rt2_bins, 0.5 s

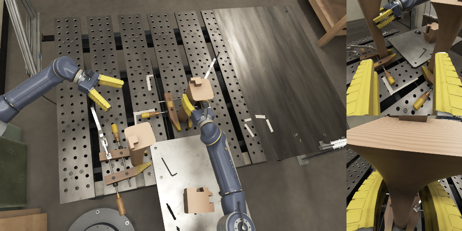R 881 -170 277, 74 62 -25, 63 -78 -5, 61. L 714 131 302, 2 -95 -30, -100 -5 7, 105. Camera 343 -154 1198, 41 3 -91, 37 -92 14

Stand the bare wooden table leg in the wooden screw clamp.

0 128 128 128 128 128 128 27 128 128 128 128 128 128 13
